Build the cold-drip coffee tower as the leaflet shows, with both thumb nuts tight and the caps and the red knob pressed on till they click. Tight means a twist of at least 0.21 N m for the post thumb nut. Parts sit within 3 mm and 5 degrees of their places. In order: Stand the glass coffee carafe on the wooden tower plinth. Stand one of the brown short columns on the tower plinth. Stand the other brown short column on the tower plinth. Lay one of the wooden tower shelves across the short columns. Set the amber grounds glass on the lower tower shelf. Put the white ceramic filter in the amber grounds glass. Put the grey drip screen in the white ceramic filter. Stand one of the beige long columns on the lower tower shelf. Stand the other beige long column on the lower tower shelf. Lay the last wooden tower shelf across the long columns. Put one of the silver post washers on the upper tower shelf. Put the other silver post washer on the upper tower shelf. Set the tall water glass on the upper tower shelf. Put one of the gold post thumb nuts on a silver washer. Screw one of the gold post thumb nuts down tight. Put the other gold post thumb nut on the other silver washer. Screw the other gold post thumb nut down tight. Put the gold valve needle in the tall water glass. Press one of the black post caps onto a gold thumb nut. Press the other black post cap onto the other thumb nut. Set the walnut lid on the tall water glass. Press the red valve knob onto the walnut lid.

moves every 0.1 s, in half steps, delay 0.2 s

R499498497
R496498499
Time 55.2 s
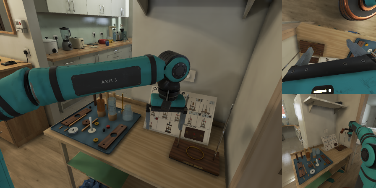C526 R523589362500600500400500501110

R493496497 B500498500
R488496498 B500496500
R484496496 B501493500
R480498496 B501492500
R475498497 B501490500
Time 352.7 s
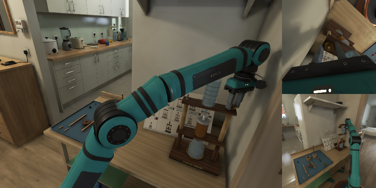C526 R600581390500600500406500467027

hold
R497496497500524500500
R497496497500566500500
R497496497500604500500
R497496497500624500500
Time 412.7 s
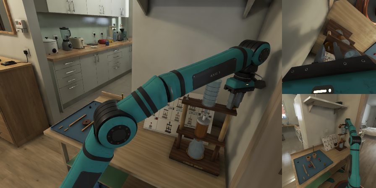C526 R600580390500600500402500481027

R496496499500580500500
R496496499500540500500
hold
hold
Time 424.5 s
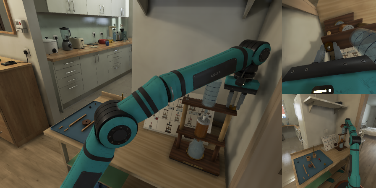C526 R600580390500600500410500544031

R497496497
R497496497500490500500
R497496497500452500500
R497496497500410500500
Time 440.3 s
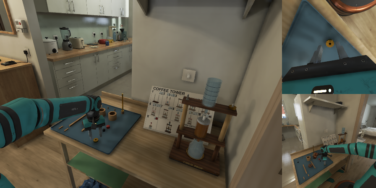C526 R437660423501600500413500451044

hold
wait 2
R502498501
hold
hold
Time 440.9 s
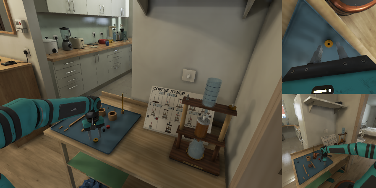C526 R436660422500600500413500451044

hold
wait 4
R501512498
R501524496502498501500
R500532496
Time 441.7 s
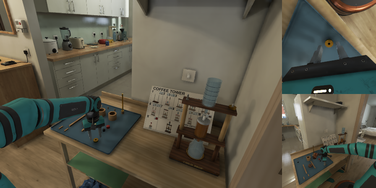C526 R437660423500600500413500451044

R499530497
R499520497500500500500
hold
hold
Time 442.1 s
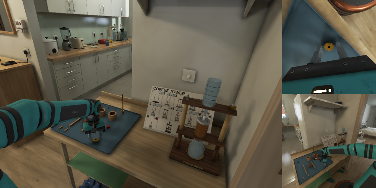C526 R437666422500600500413500450044

hold
R500498500500500500474
hold
hold
hold
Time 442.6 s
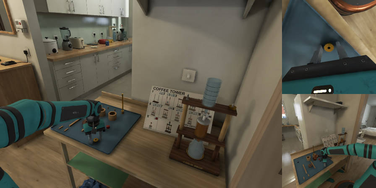C526 R437666422500600500413500450044

hold
hold
hold
hold
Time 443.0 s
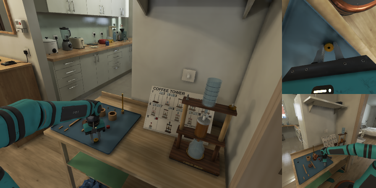C526 R437666422500600500413500450029

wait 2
R501480498
R503460497
R519434496
R536416495
R565406493500498500500
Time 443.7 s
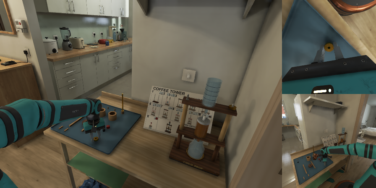C526 R438661422500600500413500450029

R583404490500496500500
R599408489
R605410489499496497500
R608412488499496497500
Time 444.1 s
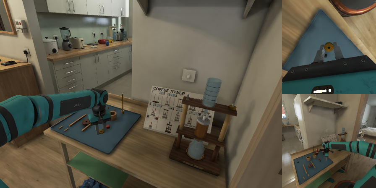C526 R451645421499600501414499449029

R608412488499496497500
R608412486498496499500
R610414487498496499500
R610414487498496499500
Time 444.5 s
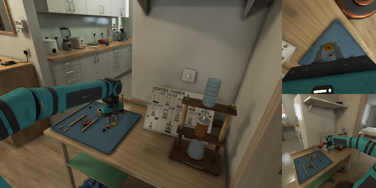C526 R469629419499600501415500447029

R609416489499496497500
R609414489499494497500
R609416489
R610416487499496497500
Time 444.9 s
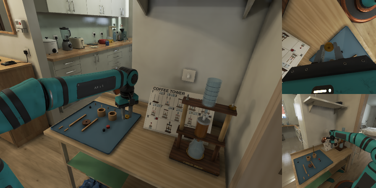C526 R488614417499600500417500444029

R610416487499496497500
R610416487501496498500
R609416489500496500500
R609416489500496500500
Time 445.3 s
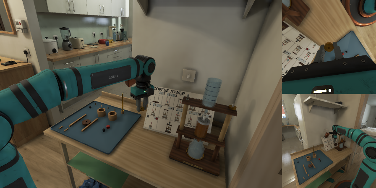C526 R508600415500600500418500442029

R609416489498496499500
R610416487499496497500
R610418487499496497500
R610418487499496497500
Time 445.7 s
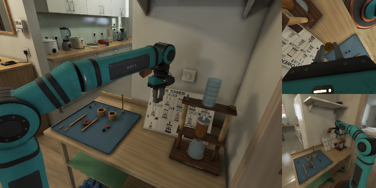C526 R527585413499600501420500440029

R608422488498496499500
R601432490498496499500
R590446490498496499500
R570472491
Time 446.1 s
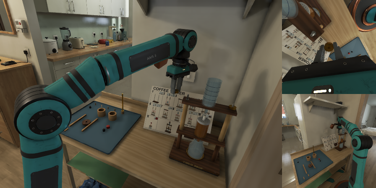C526 R546572411499600500421500438029

R552496494
R527518496501498498500
R511526498
R501518496
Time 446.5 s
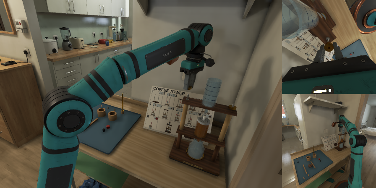C526 R557570410500600500422500437029

R499508497500500500500
R498500499
hold
R496496499
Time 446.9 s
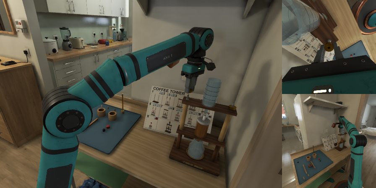C526 R558573410500600500423500437029

hold
hold
R497496497
R495496496
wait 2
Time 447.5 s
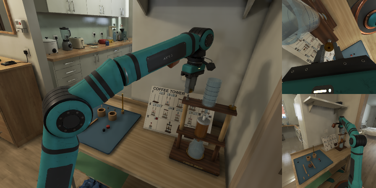C526 R557573410500600500423500437029

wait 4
R497498497
R497504497
R497508497
R496510499502500501500
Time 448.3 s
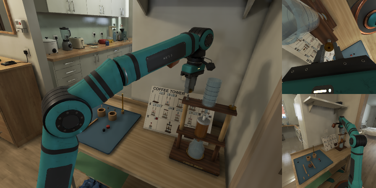C526 R557573410500600500423500437029

R496510499
R498508499
R499510497
R499510497
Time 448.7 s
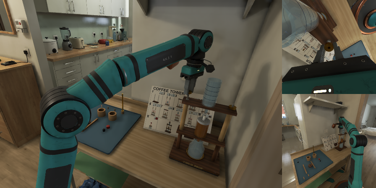C526 R557575410499600501423500437029

R498496499
hold
hold
hold
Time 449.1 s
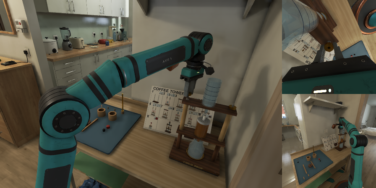C526 R557576410499600500423500437029

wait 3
R498494499
hold
R498492499
hold
hold
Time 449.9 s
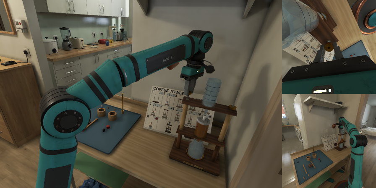C526 R557575410499600501423500437029

hold
R497502497
R497506497
R497510497
R498512499
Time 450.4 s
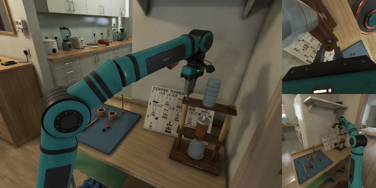C526 R557575410499600501423500437029

R498512499
R498510499
R498510499
R498510499
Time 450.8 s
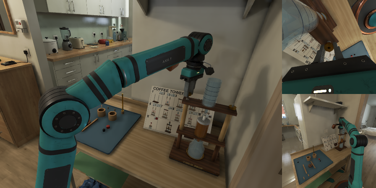C526 R557577410499600500423500437029

R498512499
R498512499
hold
hold
